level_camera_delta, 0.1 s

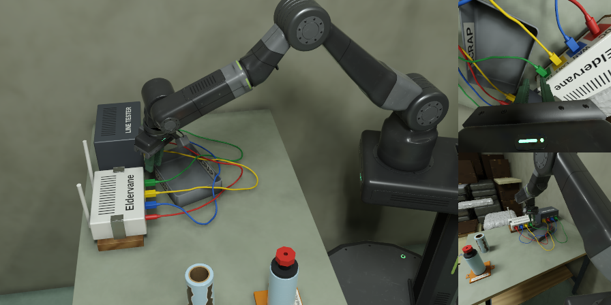R -204 836 1039, -17 98 11, -55 0 -83, 22. Base. Camera 939, 0 61 79, 100 0 0

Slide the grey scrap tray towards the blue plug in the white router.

R496504537502533502500
